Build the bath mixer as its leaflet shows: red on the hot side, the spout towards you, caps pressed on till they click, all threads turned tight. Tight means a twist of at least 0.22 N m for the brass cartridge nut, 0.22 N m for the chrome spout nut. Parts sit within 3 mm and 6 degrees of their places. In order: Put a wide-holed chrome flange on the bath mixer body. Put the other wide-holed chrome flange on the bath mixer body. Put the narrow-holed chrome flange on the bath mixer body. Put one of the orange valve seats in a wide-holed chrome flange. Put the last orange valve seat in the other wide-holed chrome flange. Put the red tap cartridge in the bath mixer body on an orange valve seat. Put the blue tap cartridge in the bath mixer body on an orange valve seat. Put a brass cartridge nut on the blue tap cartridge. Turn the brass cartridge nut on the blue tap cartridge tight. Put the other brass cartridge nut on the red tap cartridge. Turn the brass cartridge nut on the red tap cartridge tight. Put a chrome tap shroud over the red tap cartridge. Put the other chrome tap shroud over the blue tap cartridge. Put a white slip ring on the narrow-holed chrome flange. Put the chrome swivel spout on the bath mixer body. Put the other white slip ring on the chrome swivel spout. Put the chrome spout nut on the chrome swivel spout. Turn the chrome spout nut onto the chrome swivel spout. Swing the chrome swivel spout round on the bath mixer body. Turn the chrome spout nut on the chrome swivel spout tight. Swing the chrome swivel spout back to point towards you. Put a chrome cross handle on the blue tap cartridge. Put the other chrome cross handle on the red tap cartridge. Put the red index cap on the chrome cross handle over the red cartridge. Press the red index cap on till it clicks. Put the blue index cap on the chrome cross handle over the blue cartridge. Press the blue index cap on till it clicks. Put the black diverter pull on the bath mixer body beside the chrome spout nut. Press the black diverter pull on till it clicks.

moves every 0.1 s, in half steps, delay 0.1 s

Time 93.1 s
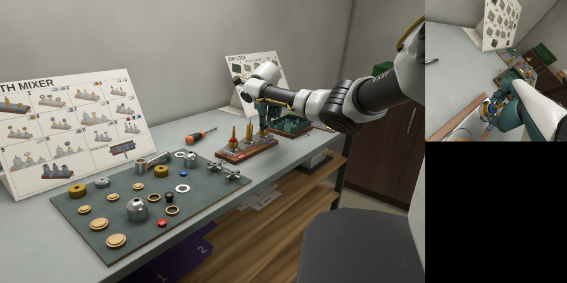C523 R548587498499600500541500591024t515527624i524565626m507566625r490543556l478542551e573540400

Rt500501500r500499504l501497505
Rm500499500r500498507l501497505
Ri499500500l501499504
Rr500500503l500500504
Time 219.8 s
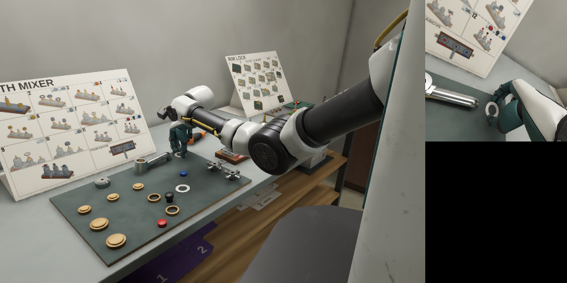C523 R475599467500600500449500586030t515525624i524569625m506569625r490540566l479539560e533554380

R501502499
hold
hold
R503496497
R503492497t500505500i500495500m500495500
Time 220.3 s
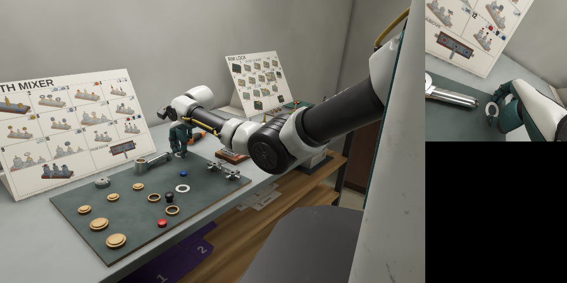C523 R475600467500600500449500586030t515524624i524569625m506569625r490540566l479539560e533553380

hold
Rt500505500i500495500m500495500
Rt500505500i500495500m500495500
Rt500499500i500495500m500499500
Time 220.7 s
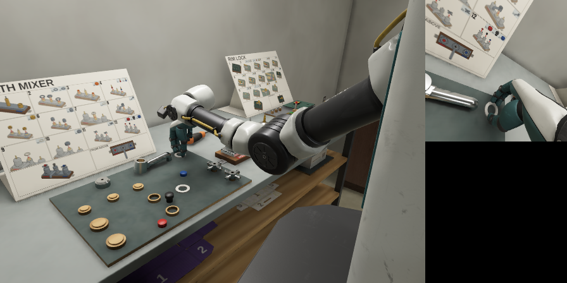C523 R475599467500600500449500586022t515528624i524564625m506565626r490540566l479539560e533554380

Ri500495500
hold
Rt500507499i499498499m500496499r500500499l500500499
R501494496r500500497l500500497
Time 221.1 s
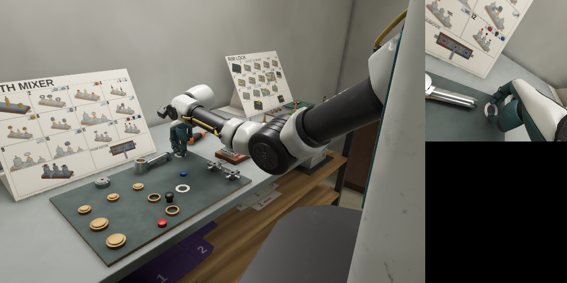C523 R475599467500600500449500586020t515527625i524560626m506564626r490540566l479539560e533554380

R501476496
R504452499r500500497
R527432507r500501498l501501498
R554426514r500501498
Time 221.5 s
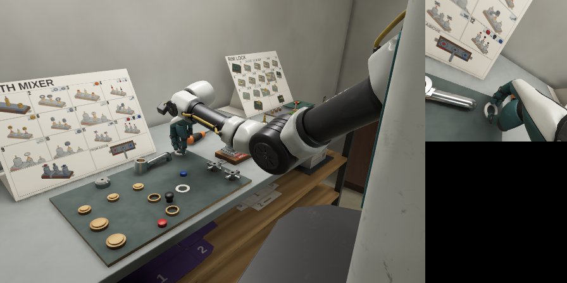C523 R475595467500600500450500586020t515528625i523561625m506564626r490540563l478539557e534554380

R576432520
R588444522
R595450524
R592450524
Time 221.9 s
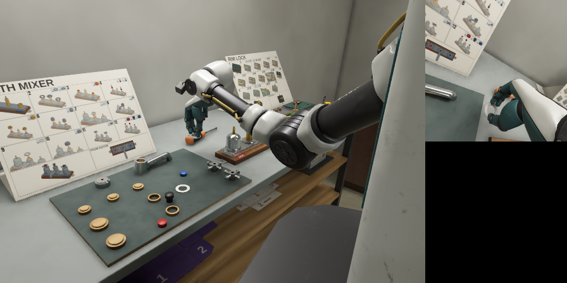C523 R490582471500600500450500586020t515528625i523561625m506564626r490541561l479540555e547553386

R592450524
R593450525
R593448525
R592450524
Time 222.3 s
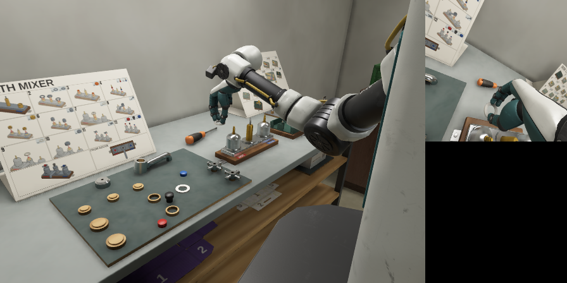C523 R509572477500600500449500586020t515528625i523561625m506564626r490541561l479540555e567547393

R583454521
R575460518
R561474515
R548488511
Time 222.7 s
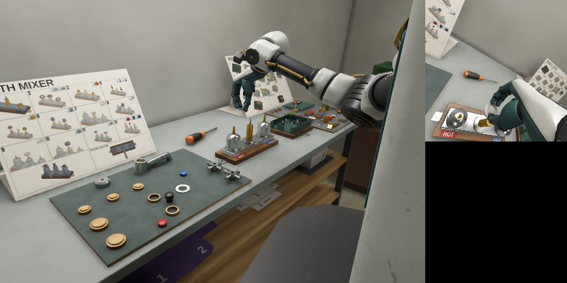C523 R527563482500600500449500586020t515528625i523561625m506564626r490541561l479540555e585535397

R527504504
R508510500
R500510497
hold
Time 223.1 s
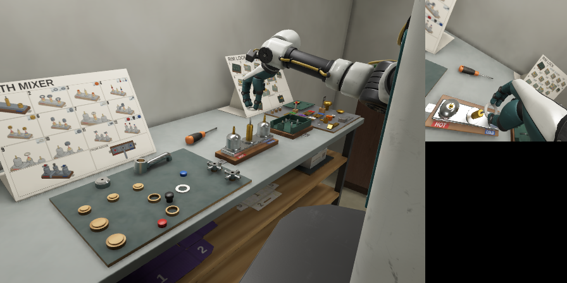C523 R534563484500600500449500586020t515528625i523561625m506564626r490541561l479540555e592529398

hold
hold
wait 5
R497514497501500501500
R497532497
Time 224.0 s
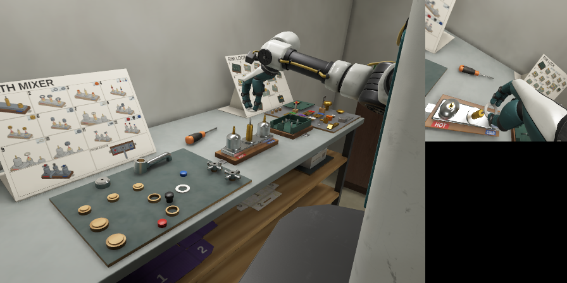C523 R534564484500600500449500586020t515528625i523561625m506564626r490541561l479540555e592530398

R499534499
R499524499
R499518496
R501516496
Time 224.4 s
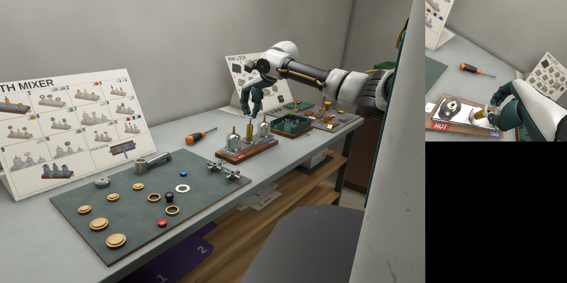C523 R533571484500600500449499586020t515528625i523561625m506564626r490541561l479540555e591534396

R500520497
R500526497
R500526497
R500522497
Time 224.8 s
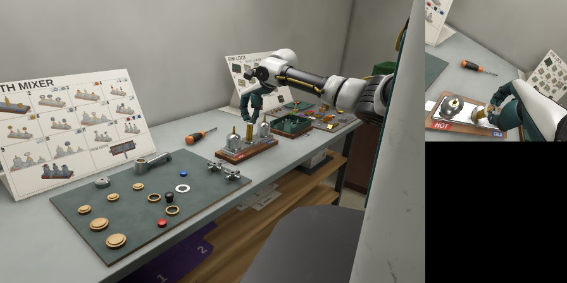C523 R533576484500600501449499586020t515528625i523561625m506564626r490541561l479540555e590536395

R500524497
R500530497
R500538497
R499540499
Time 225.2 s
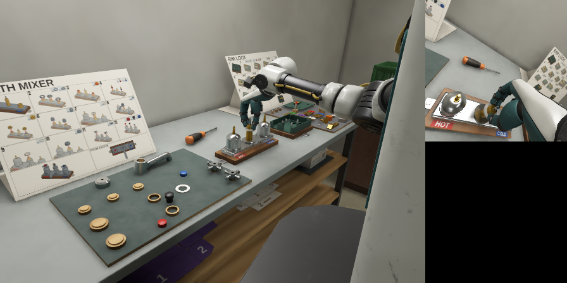C523 R533582484500600501449499586020t515527625i523561625m506563626r490541561l479540555e588539394

R499532499
R497524497
R497512497
R497504497t501505499i500499500m500498499r500500499
